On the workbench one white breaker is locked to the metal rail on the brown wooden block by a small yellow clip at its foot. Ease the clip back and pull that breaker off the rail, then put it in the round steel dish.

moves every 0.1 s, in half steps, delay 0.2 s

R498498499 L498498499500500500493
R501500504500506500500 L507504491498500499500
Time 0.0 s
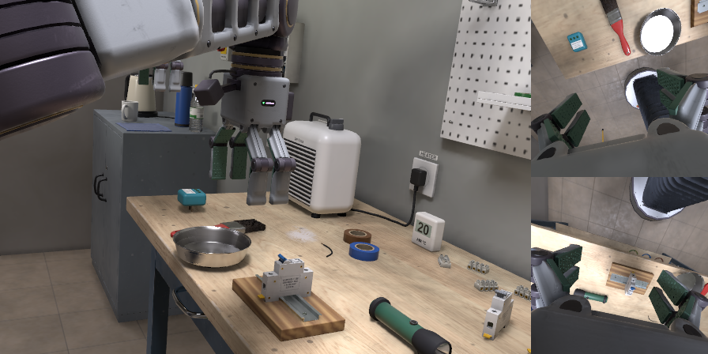C513 R498545422501600500455500589112e461504328 L446526531499600500545500411112e349485552

R505502512500514500500 L519512476493500496478
R515508521500526500500 L542526456488500492500
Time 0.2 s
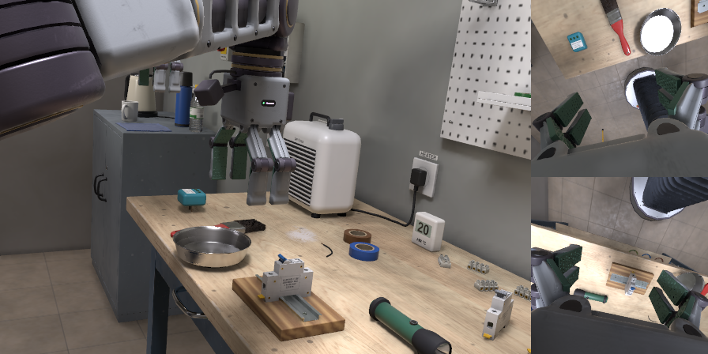C513 R498545422501600500457500590112e461504329 L447526531500600499545499411105e350485552

R522514531500538500500 L562542437480500490471e550514493
R526518539500546500500 L574550423476500489500e557518491
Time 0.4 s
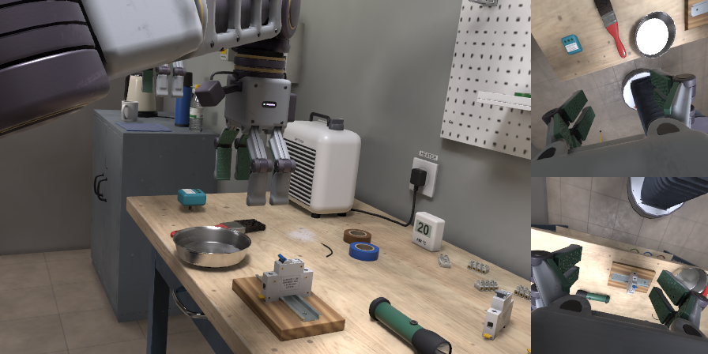C513 R501547425501600500469500595112e462503331 L453531524503600493545492411084e353487552

R528520541500550500500 L577552420477500487472e560524492
R526520539500550500500 L575554420475500485500e560530492
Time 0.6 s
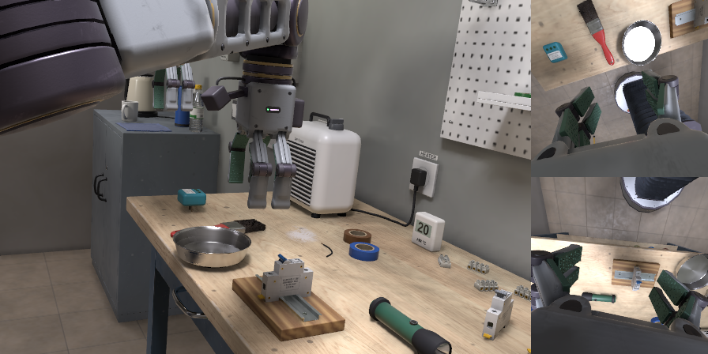C513 R504549430500600500487500599112e464502336 L462537516507598484545483412067e359488551

R524520538501548498500 L575554420475500485472e560534492
R523524536501548498500 L572554423475500487500e561540490
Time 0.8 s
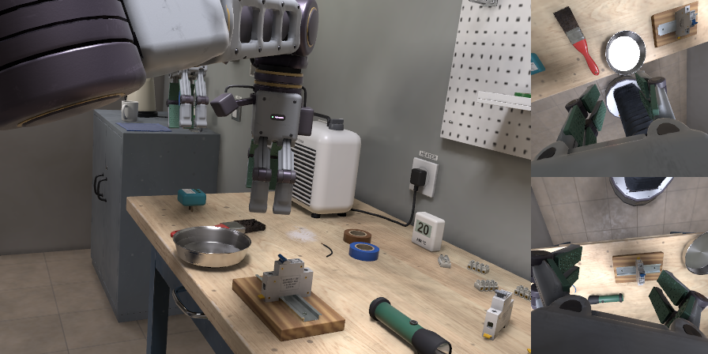C513 R507552434500600499506501600112e465501341 L471543507512596475544473414048e365491550

R523526536501548498500 L573556421475500487473e562544489
R524530534500548500500 L572560423475500485500e564550487
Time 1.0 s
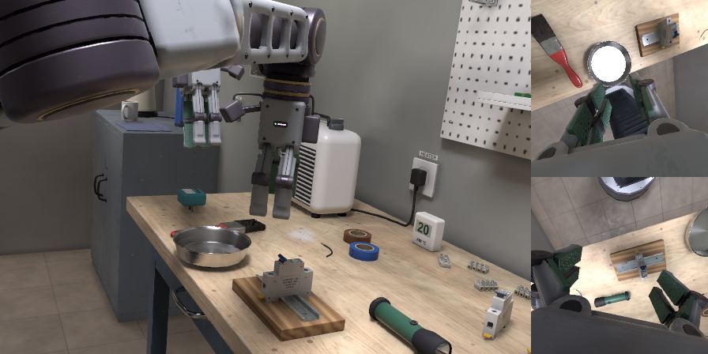C513 R509554438500600500520500598112e467501345 L477548501515594469543465416033e372495548

R522530533501550498500 L572562423475500485475e560554486
R518534530501548498500 L570564424475500487500e561562482
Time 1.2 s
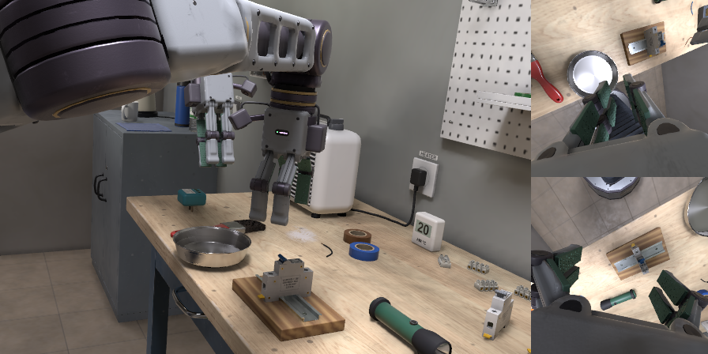C513 R512558442500600499538501592112e468501350 L485554492519590460541456420015e378499547

R517536528501548498500 L568564424475500487500e560568480
R516540523500548500500 L563570426475500485500e558574479
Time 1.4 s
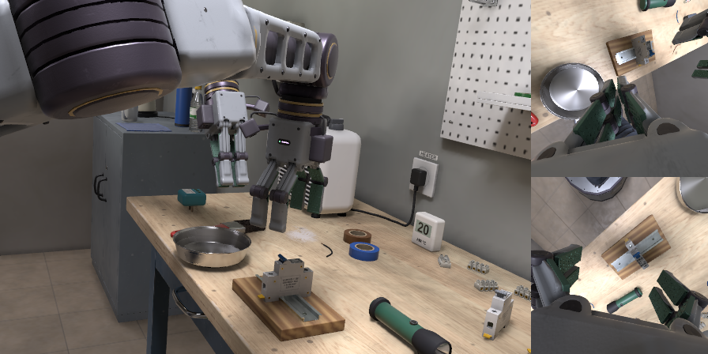C513 R515562445500600499555500584112e469502354 L493562484523585452538447424000e385506545

R513542520500548500500 L560572430475500485500e552580478
R506542516501544498500 L549572437479498488500e546578476
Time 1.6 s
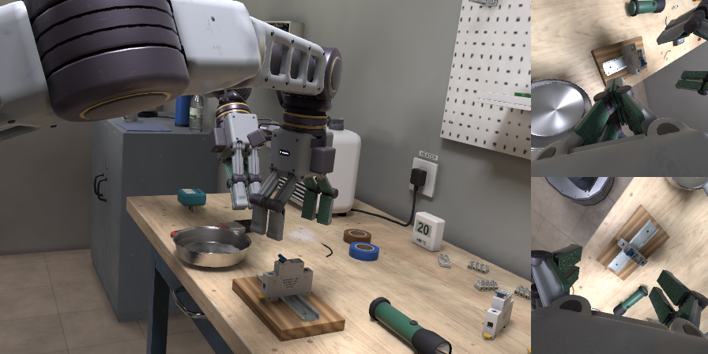C513 R517567448500600499570501572112e470503358 L501570476527579445535439429000e391513543

R502538509501538498500 L538568448486498492500e541568472
R499526504501528498500 L523552465e530548475
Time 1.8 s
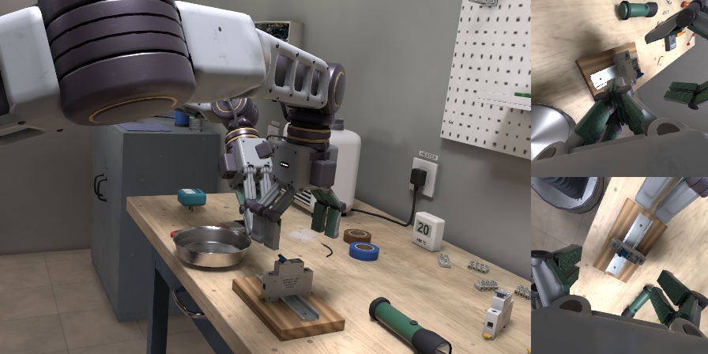C513 R518572450500600499581501558112e471504360 L507578469530573439533432435000e396521540

R498516501502518501500 L512534481e520532481
R496506499502508501500 L502516492e512518489
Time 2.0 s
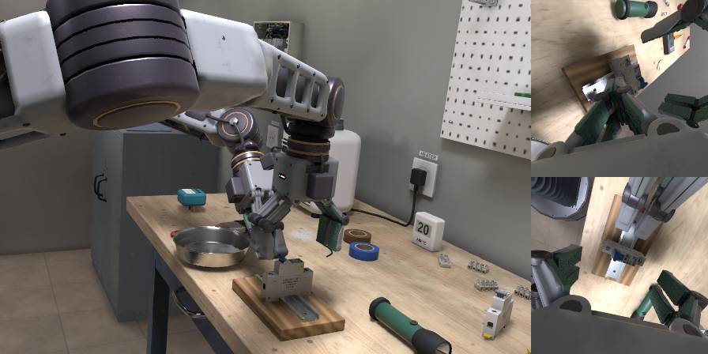C513 R519576450500600500588500547112e471504361 L510586464531571437532430437000e399526538

R496498499500502500500 L498504499e506508493
Le504502495
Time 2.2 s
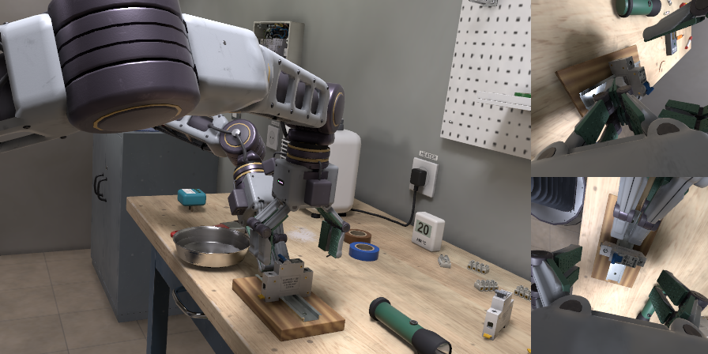C513 R519577450500600500589500545112e471505361 L511587463531571437532430437000e400527537

hold
R498498501
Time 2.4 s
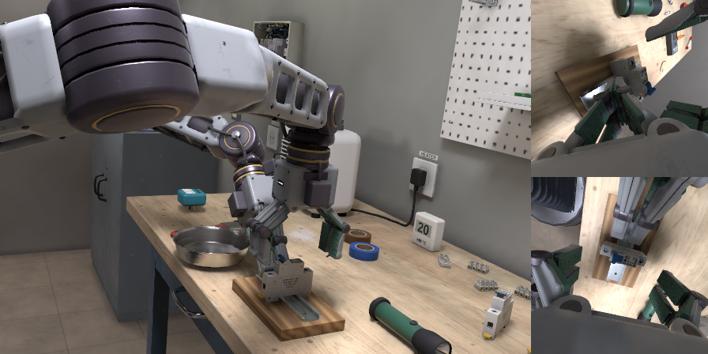C513 R518576450500600500589500545112e471505361 L511587463531571437532430437000e400527537

hold
hold
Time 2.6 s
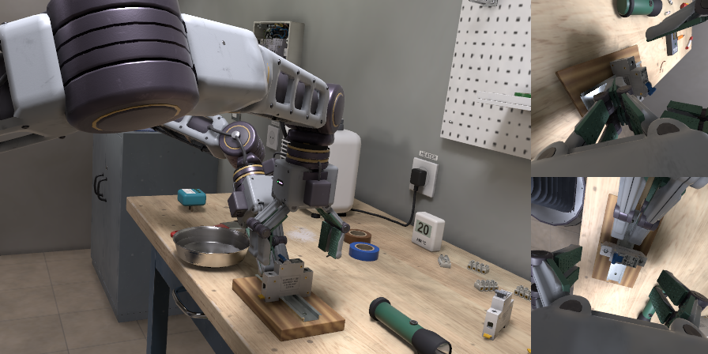C513 R519577450500600500589500545112e471505361 L511587463531571437532430437000e400527536

R496494501 L494494500
hold
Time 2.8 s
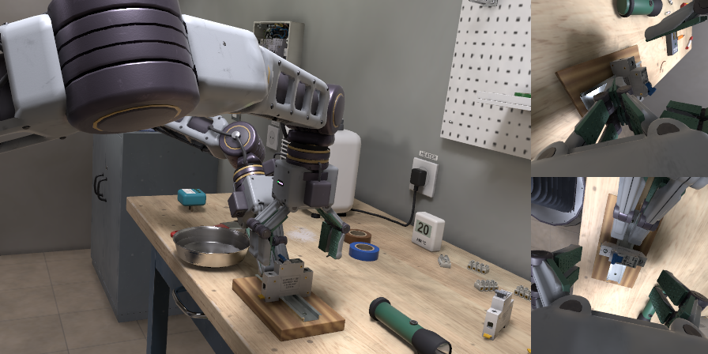C513 R519577450500600500589500545112e471505361 L511587463531571437532430437000e400527536

hold
hold
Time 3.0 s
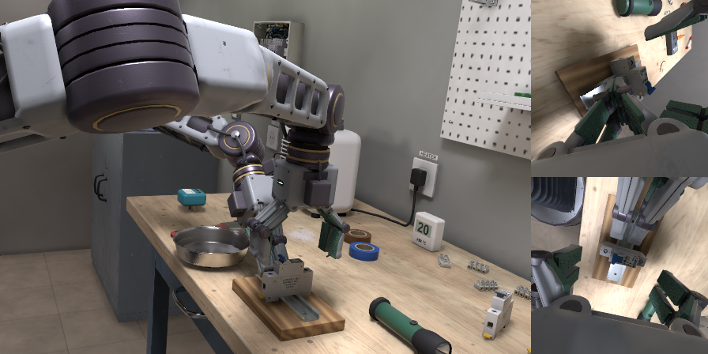C513 R518576450500600500589500545112e471505361 L510587463531571437532430437000e400527537

R495522503 L499514504
R496548505500500500493 L500530508499500498500
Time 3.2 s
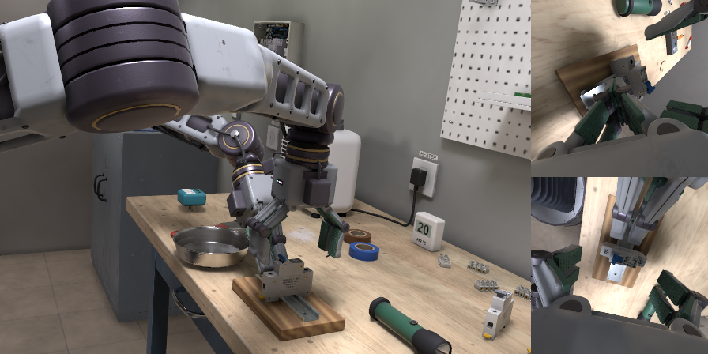C513 R518576450500600500589500545112e471505361 L510587463531571437532430437000e400527537

R496564505 L500530506
R498560501498502499491 L499516504
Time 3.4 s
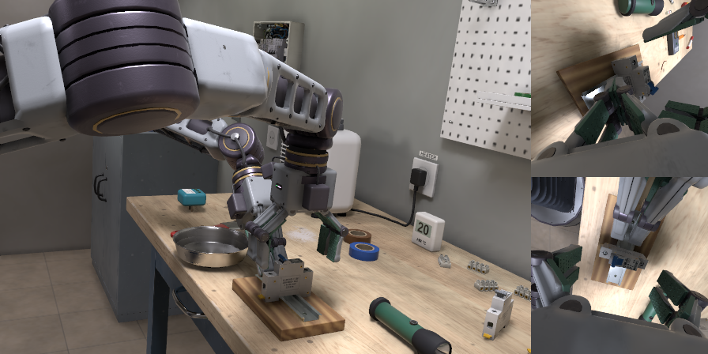C513 R518584451500600500589500545107e472507362 L511592464532570437531429437000e400529537

R496544499 L496514501
R498528499500500500500e504510516 L496520501
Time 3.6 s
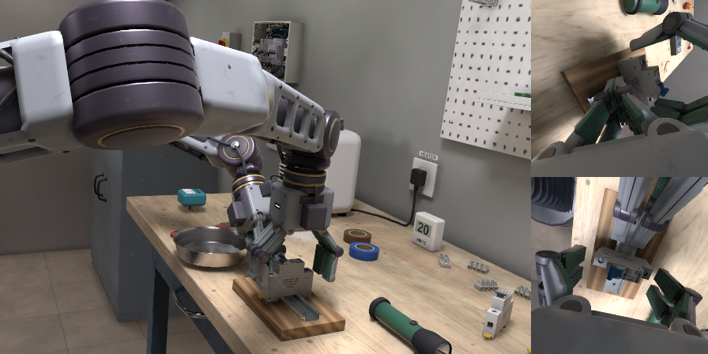C513 R518590451499600499589501545102e473510363 L511592464532570436531428437000e400530537

R500510500 L498522501
R500500500
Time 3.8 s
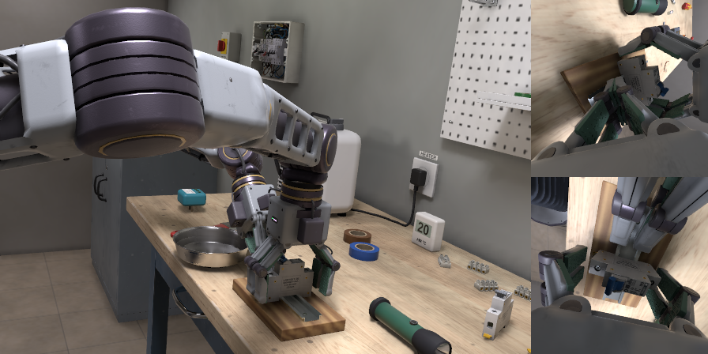C513 R518593451499600499589501545102e473511364 L511592464533569436531428438000e400531537

hold
R500498500500500500480
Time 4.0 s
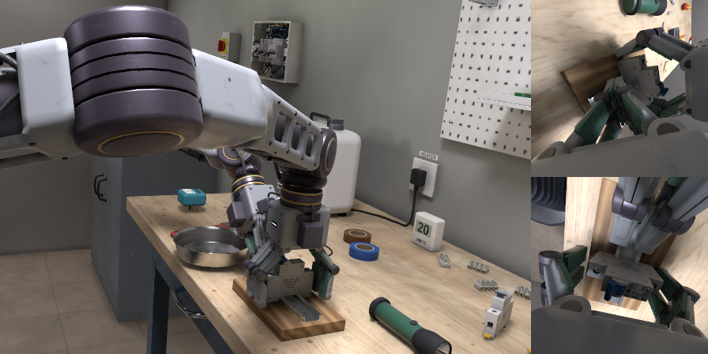C513 R518593451499600499589501545102e473511364 L511592464533569436531428438000e400531537

R499498502
hold
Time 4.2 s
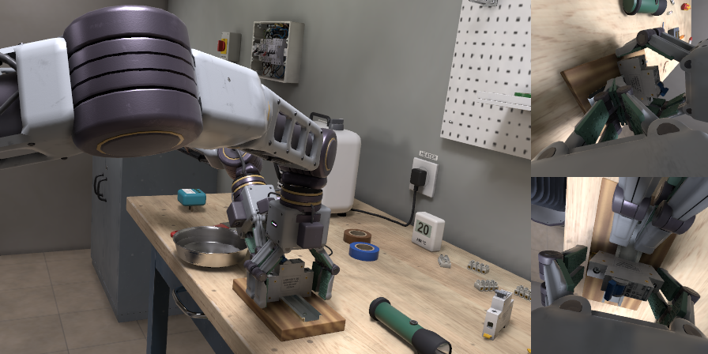C513 R518593451499600499589501545101e473511364 L511592464533569436531428438000e400531537

hold
hold
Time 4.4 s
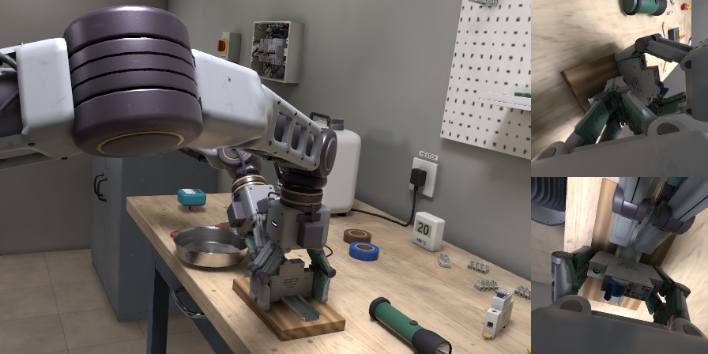C513 R518593451499600499589501545089e473511364 L511592464533569436531428438000e400531537

R500500500500500500492
R500498500
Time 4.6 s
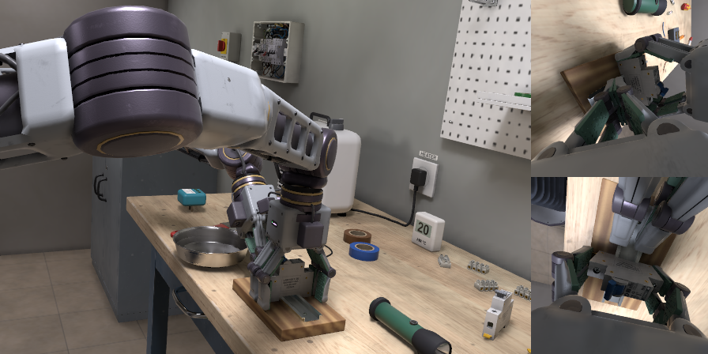C513 R518593451499600499589501545089e473511364 L511592464533569436531428438000e400531537

R500498500499500504500
R501496502498500508500
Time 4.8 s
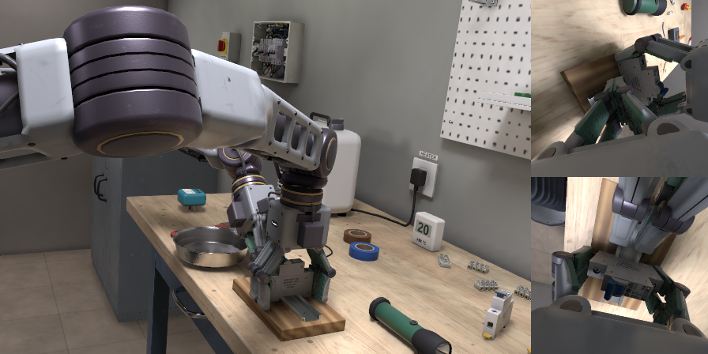C513 R518593451499600499589501545089e473511364 L511592464533569436531428438000e400531537

R501494502495500509500
R501494502495500511500
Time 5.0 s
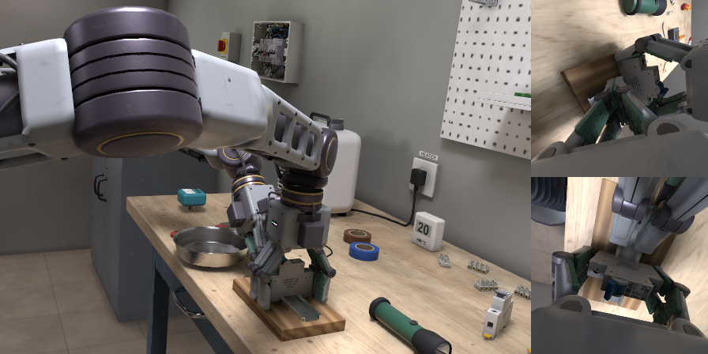C513 R518593451498600499589502545089e474511364 L511592464533569436531428438000e400531537

R499496502498500506504
R500498500499500502504
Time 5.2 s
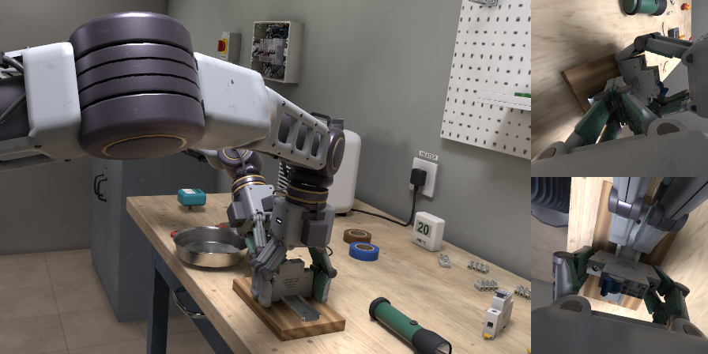C513 R518592451492600496589509545087e474512367 L511592464533569436531428438000e400531537

hold
R498500499500500500513
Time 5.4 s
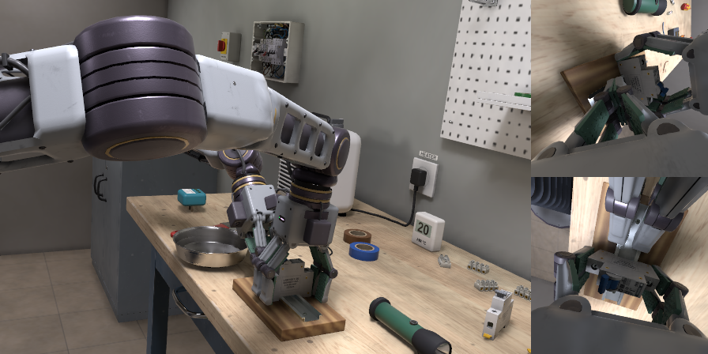C513 R518592451491600496589510545086e474512368 L511592464533569436531428438000e400531537

hold
hold
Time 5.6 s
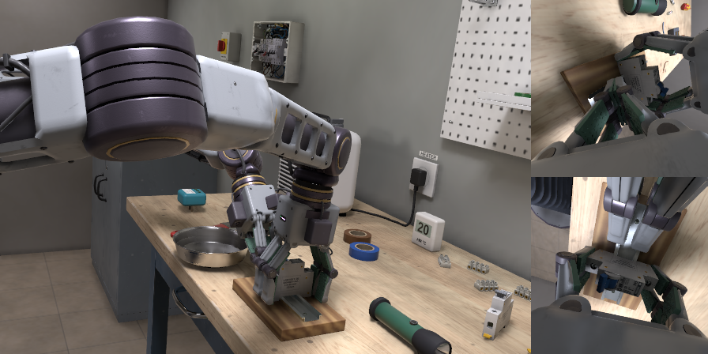C513 R519592451492600496589509545085e474512368 L511592464533569436531428438000e400531537

hold
hold
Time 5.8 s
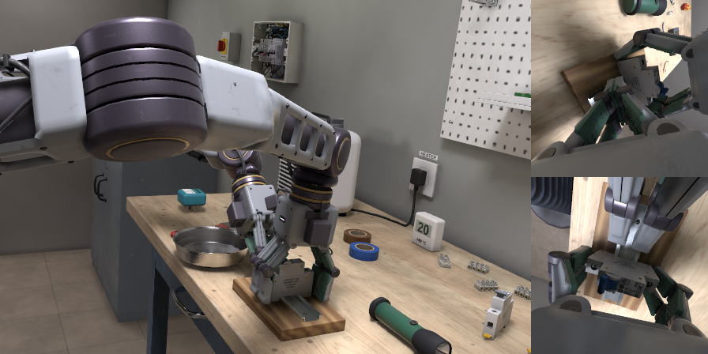C513 R518592451491600496589510545099e474513368 L511592464533569436531428438000e400531537

hold
R500490500501500496500
R499476502505500491500
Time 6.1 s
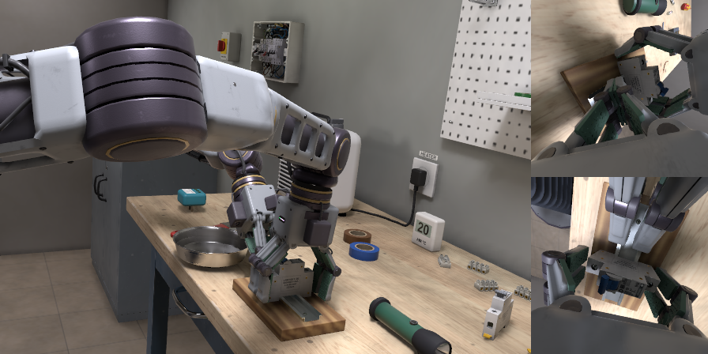C513 R518592451491600496589510545099e474513368 L511592464533569436531428438000e400531537

R499468502505500489497
R500470500505500489500
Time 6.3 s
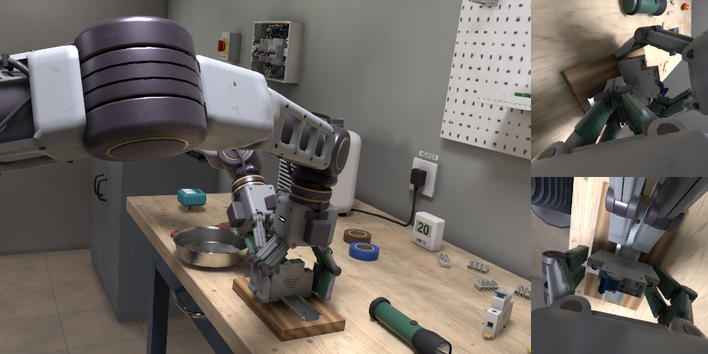C513 R518591451493600496589507545099e474511366 L511592464533569436531428438000e400531537

R502480501504500493500
R500492500
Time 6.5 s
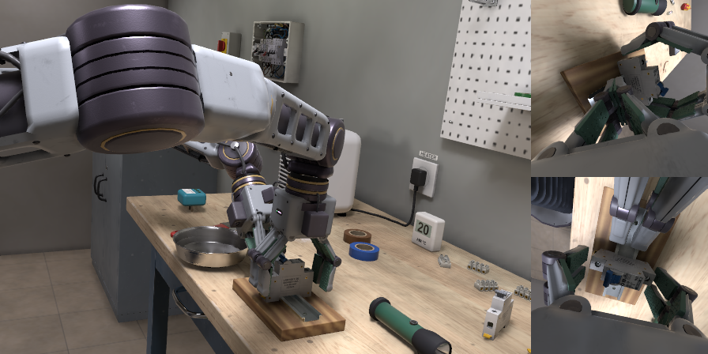C513 R518587452498600499589503545096e473509364 L511592464533569436531428438000e400531537

hold
hold
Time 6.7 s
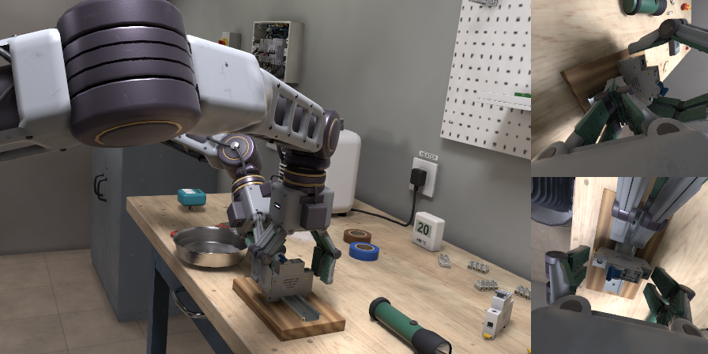C513 R518585452500600500589500545096e473509363 L511592464533569436531428438000e400531537

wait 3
R500498500
R502498499
hold
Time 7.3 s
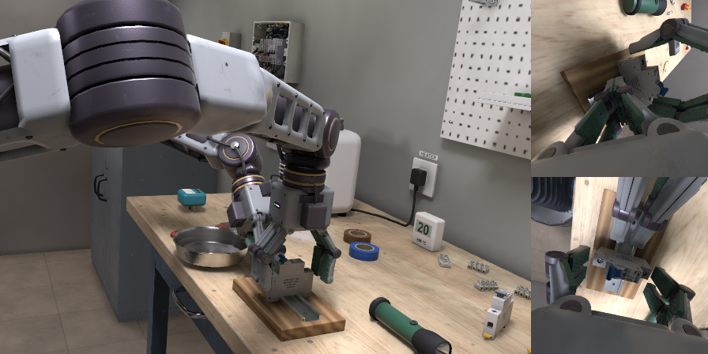C513 R518585451500600500589500545096e473509363 L511592464533569436531428438000e400531537

hold
hold
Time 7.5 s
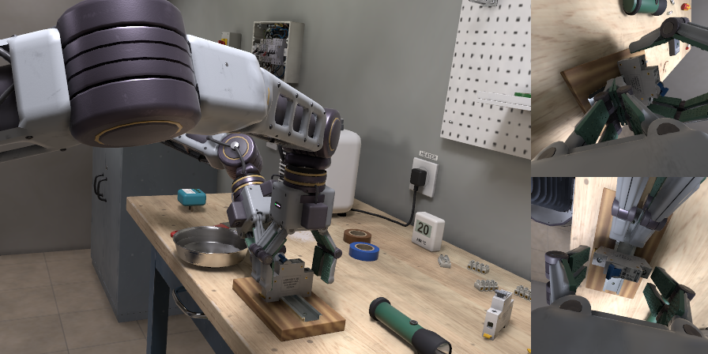C513 R519585451500600500589500545096e473509363 L511592464533569436531428438000e400531537

R500500500500500500476
hold
hold
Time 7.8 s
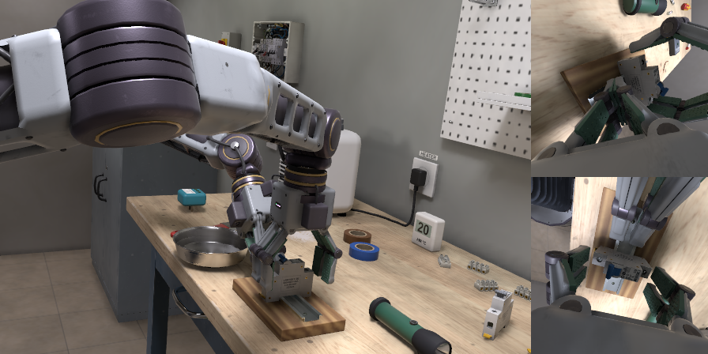C513 R519586451500600500589500545092e473509363 L511592464533569436531428438000e400531537

hold
hold
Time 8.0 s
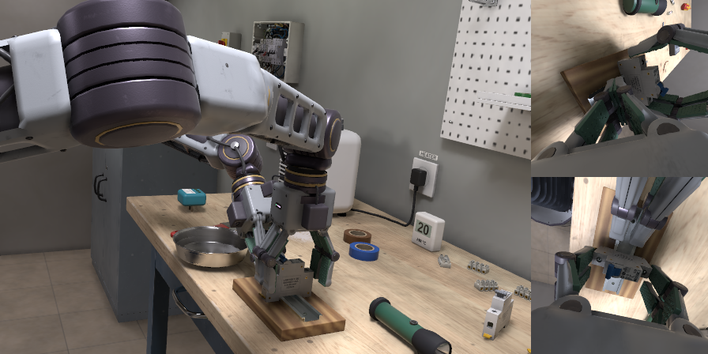C513 R519586451500600500589500545082e473509363 L511592464533569436531428438000e400531537

hold
R500494500
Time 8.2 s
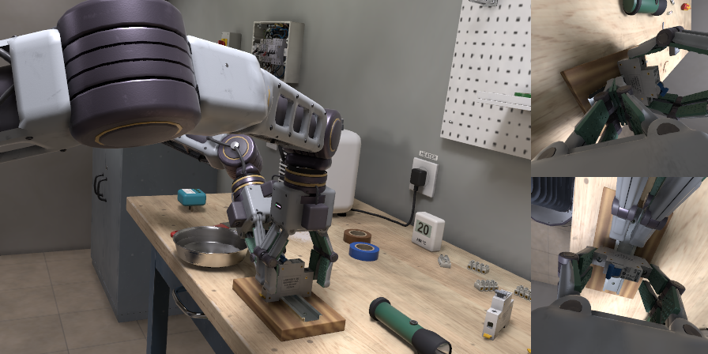C513 R519586451500600500589500545082e473509363 L511592464533569436531428438000e400531537

R500486500
R499476502
R498464501
R498464499 L496512501
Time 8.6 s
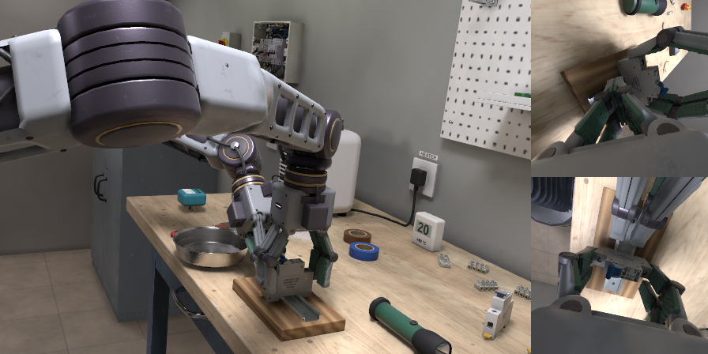C513 R519583451500600500589500545082e472508363 L511592464533569436531428438000e400531537

R500458500 L496492501
R493456510 L490474512
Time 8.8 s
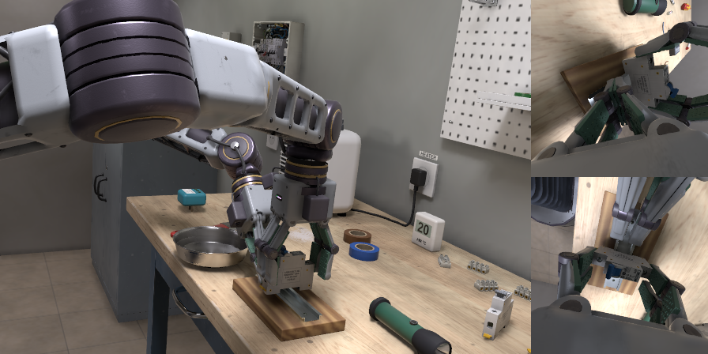C513 R519580451500600500589500545082e472507362 L511592464533569436531428438000e400531537

R476456526 L477456531
R458464546e493482538 L460450551504500501500e468468532
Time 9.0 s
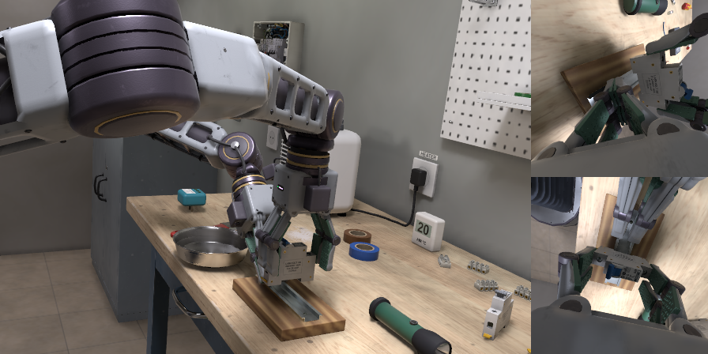C513 R519575452500600500589500545082e471505363 L511590465532570436532429437000e399529538

R444474565e495484555 L449450569509500505500e458460536
R441486577e495492561 L443454577513500506510e455460535
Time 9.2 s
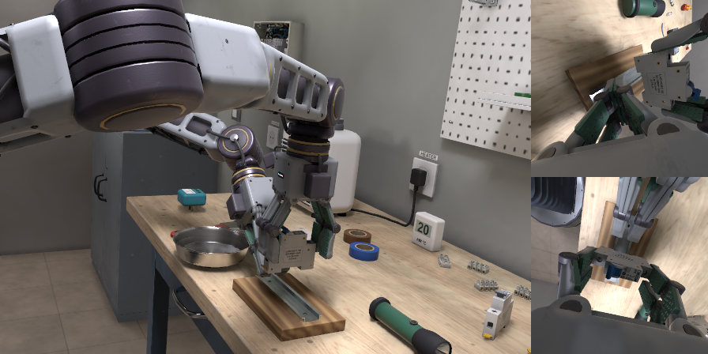C513 R516572455500600500589500545082e471503366 L508586469532571437532429437000e395525542

R440494579e496498565 L442460579514500508507e453460532
R440500579e493500567 L439464580516500509517e452464530
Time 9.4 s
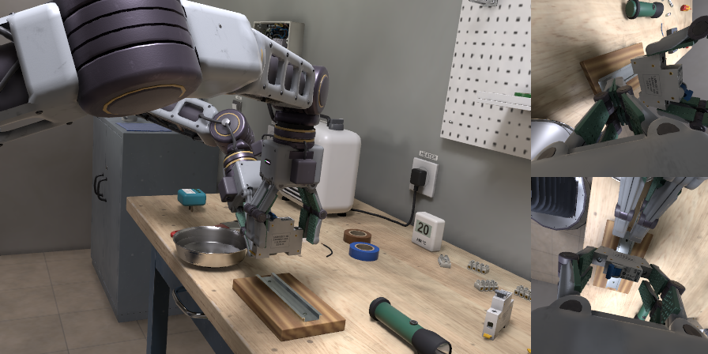C513 R510570463500600500589500545082e470501372 L502581477531574440533432434000e389520547

R438500578 L438464580516502509500e451468527
R437504575 L434466579516502509529e449470525
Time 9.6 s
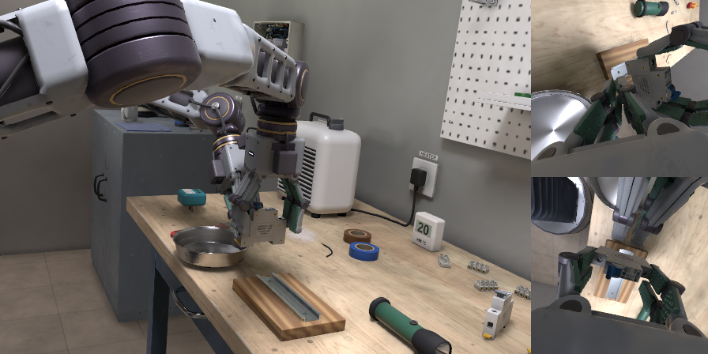C513 R503570472500600499589500545082e469500379 L496577486529578444535437431004e383516551

R439506576 L434468579516500509500e450474523
R444512571 L436468579516500509516e450478521
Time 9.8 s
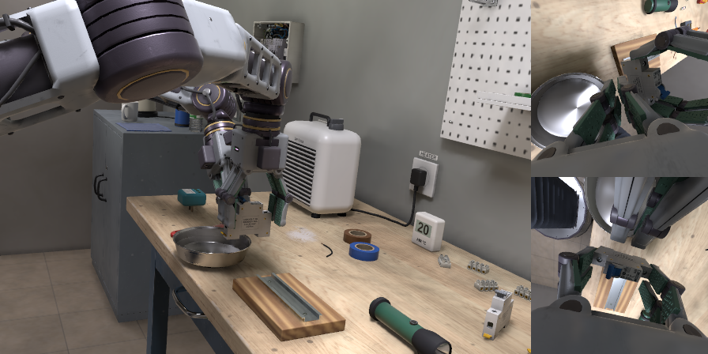C513 R495571483500600499589500545082e468500386 L487573497526582450537443426032e376512554

R451516561 L436470579516500511500e451480517
R463520543499500498500 L436468577516500511520e452482515
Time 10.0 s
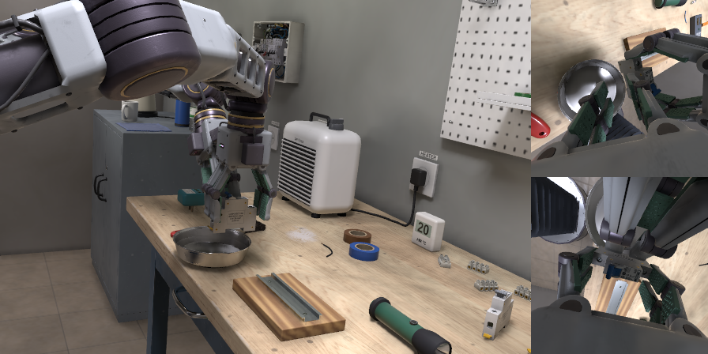C513 R490572489500600500589500545082e466501393 L482570503525585453538447424036e369509557

R477520523 L434468577518500509500e452484513
R489512509 L434470577518502509520e453486511
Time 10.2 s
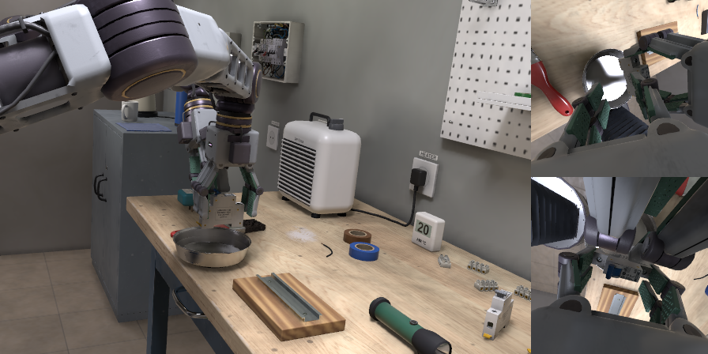C513 R484575497499600501589500545082e465502397 L473567514521589459540454421056e362507559

R498502499 L437474574518502509500
L449478560514500508510
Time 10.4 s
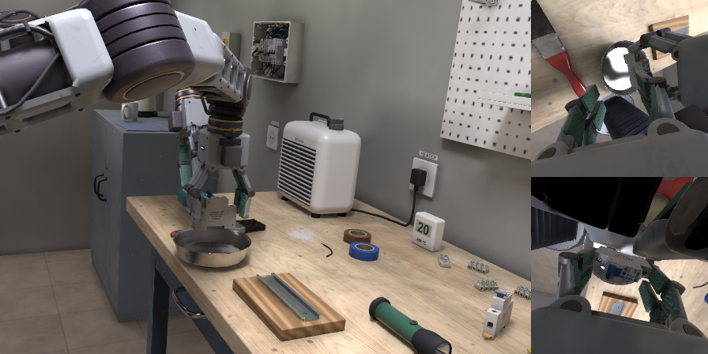C513 R483576498500600499589500545082e464503400 L468564521520591463541459419064e356506561

L463484541510500507500
L479490523
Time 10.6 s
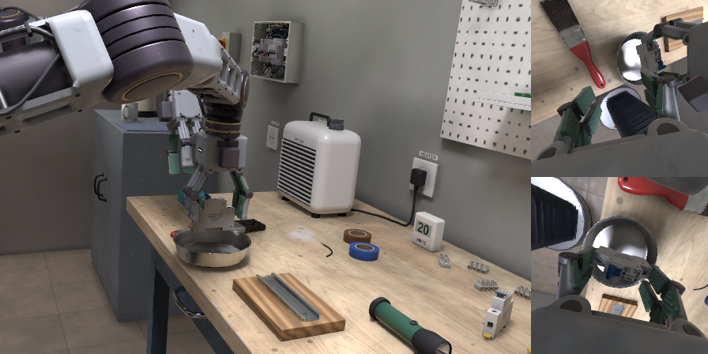C513 R483577499500600500589500545082e464503400 L461562529517593469542464416078e351505562

R499496498
L498498499
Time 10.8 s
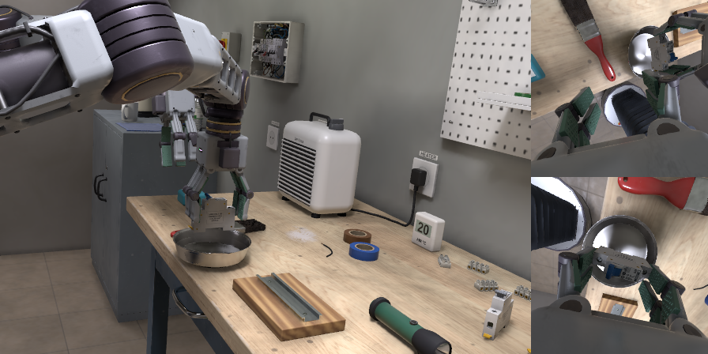C513 R483577498500600500589500545082e464503400 L458561533515595471542468415080e349505563

hold
hold
